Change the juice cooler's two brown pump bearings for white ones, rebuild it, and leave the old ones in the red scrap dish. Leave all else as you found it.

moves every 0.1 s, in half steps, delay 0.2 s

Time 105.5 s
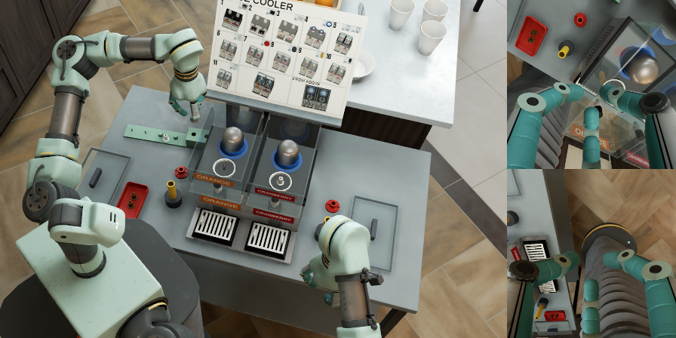C558 R549782348500600500425500434031t500477647i520512647m479512647e550751283 L468785472502600498562500578021t500519647i516491646m484491646e395743478

L406586575501478502500
L426604575501478502500
L449618573501478502500
L465626571501478502500
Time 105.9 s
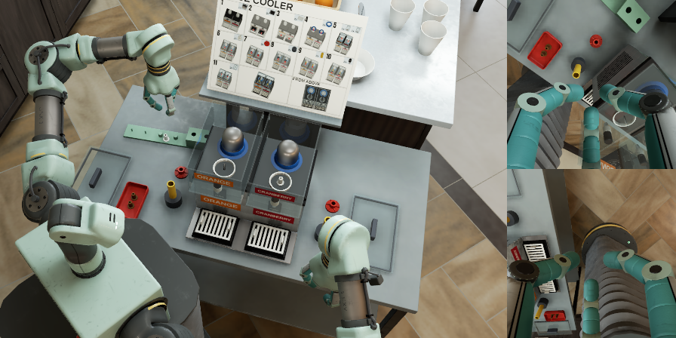C558 R549782348500600500425500434031t500477647i520512647m479512647e550751283 L447794484502600498551501586021t500519647i516491646m484491646e378751479

L477630569501480502500
L483632568501480502500
L486634568503480500500
L487636567503480500500
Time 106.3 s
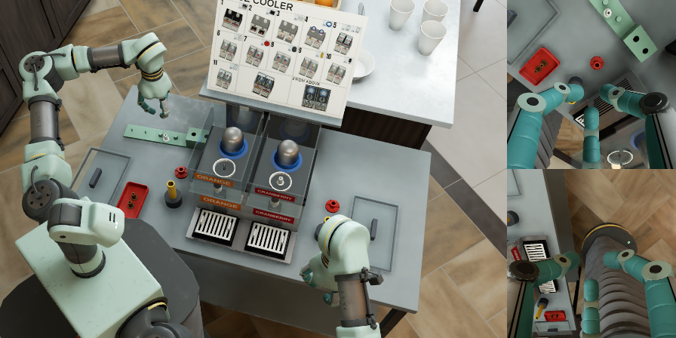C558 R549782348500600500425500434031t500477647i520512647m479512647e550751283 L441813495501600498541501591021t500519647i516491646m484491646e372760479

L487636567503480500500
L489634566502482499500
L489632566502482499500
L489626563502482499500
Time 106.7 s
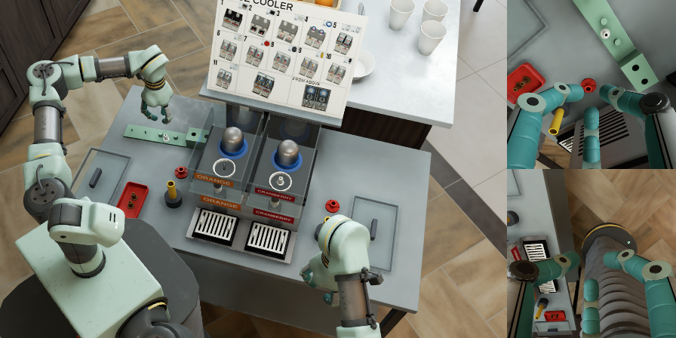C558 R549782348500600500425500434031t500477647i520512647m479512647e550751283 L439834506500600499531501595021t500519647i516491646m484491646e373769480

L489608553503484500500
L491584542503488500500
L493552525503492500500
hold
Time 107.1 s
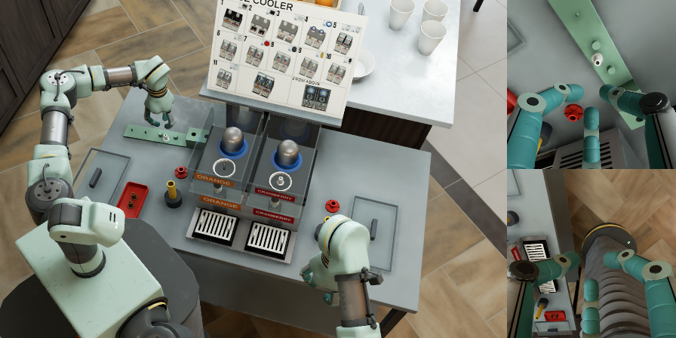C558 R549782348500600500425500434031t500477647i520512647m479512647e550751283 L438851515501600499523501597021t500519647i516491646m484491646e378778481

hold
hold
L499498498
hold
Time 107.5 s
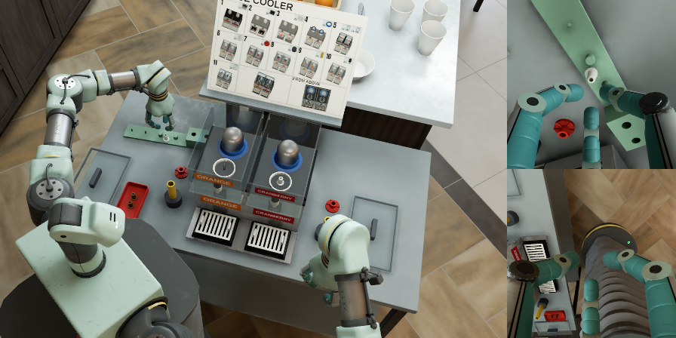C558 R549782348500600500425500434031t500477647i520512647m479512647e550751283 L437860519500600500519500598021t500519647i516491646m484491646e380782481

L499502498t500499500
L500518497t500496498i495503498m504503498
L501540494t500499500i500499500m499500500
L501558494t500497499i496502499m504502499
L499568496t500501501i501499501m499499501
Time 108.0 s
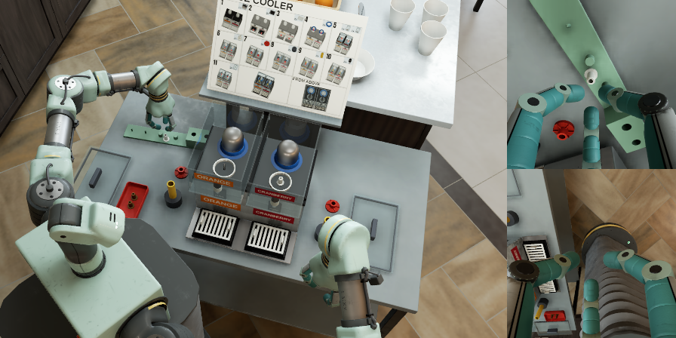C558 R549782348500600500425500434031t500477647i520512647m479512647e550751283 L437862519500600500519500598017t500516646i514492646m486492646e381782481

L500562497
L499552498
L499532498
L499516498
